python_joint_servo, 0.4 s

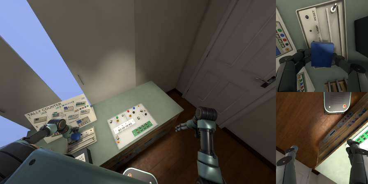R joints 9 5 106 5 -115 -88, 452 -259 1014, 0 0 -100, 0 100 0, 126, tips 0 -75 146, 12 74 147, -12 74 147. L joints -26 56 77 63 -56 14, 265 590 859, 1 0 -100, -89 -45 -1, 49, tips 0 33 145, 12 -33 146, -12 -34 147. Torso joints 902. Base. Head 14 46. Camera 131 21 1664, 68 16 -72, 23 -97 0
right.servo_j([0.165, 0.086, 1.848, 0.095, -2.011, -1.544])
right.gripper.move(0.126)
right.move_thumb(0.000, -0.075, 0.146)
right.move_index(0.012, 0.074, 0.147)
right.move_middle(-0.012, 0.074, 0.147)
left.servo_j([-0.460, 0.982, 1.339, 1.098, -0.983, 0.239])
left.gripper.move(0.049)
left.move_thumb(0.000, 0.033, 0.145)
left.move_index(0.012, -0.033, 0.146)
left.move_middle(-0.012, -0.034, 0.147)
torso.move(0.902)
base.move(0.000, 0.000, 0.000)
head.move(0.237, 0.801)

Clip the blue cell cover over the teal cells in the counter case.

left.servo_j([-0.338, 0.924, 1.073, 1.144, -0.962, 0.224])
left.gripper.move(0.035)
left.move_thumb(0.000, 0.000, 0.133)
left.move_index(0.012, -0.007, 0.139)
left.move_middle(-0.012, -0.007, 0.139)
